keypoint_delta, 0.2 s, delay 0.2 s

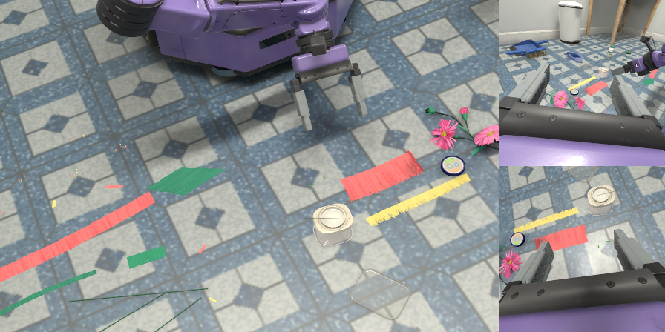R 56 1110 924, 20 69 -70, -96 0 -27, 94. L 351 964 1161, -31 7 -95, -94 9 32, 94. Camera 1244, -7 80 59, 100 9 0

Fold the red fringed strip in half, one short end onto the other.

done
